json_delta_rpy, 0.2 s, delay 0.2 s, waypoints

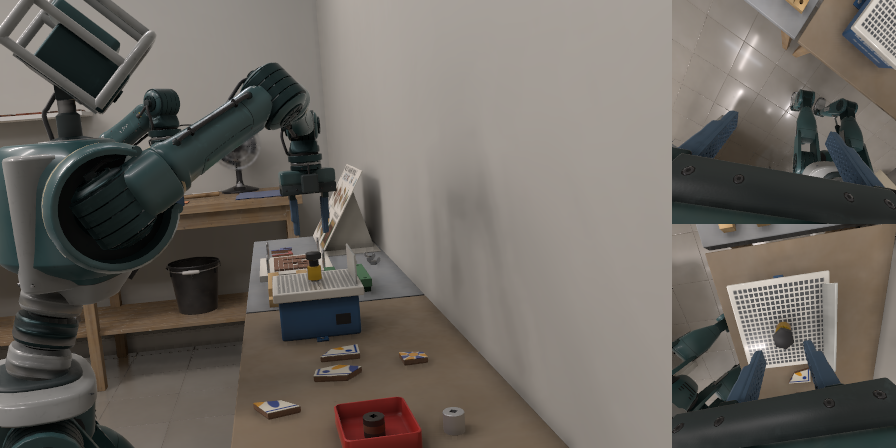R 478 84 212, 0 0 -100, 96 -27 0, 48. L 252 308 285, 0 0 -100, 0 -100 0, 110. Base. Camera -93 -1206 422, 43 89 -14, 89 -45 -8

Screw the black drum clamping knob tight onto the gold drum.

{"right": {"position": {"x": -0.8, "y": -0.1, "z": 18.3}, "rotation": {"roll": -0.1, "pitch": 0.1, "yaw": -0.4}}, "left": {"position": {"x": 0.0, "y": -0.7, "z": -0.1}, "rotation": {"roll": 0.1, "pitch": -0.3, "yaw": 0.0}}, "base": {"forward": -0.6, "left": 0.4, "turn_left": 0.0}}
